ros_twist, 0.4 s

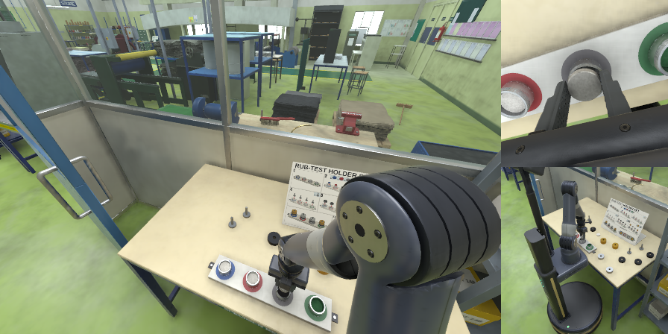R 298 173 72, 0 0 -100, -1 -100 0, 37. Base. Camera 21 186 753, 74 29 -61, 37 -93 0

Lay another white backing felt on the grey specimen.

twist: {linear: {x: -0.003, y: 0.000, z: -0.006}, angular: {x: 0.00, y: 0.00, z: 0.00}}
gripper: {position: 0.035}
cmd_vel: {linear: {x: 0.000, y: 0.000}, angular: {z: 0.000}}
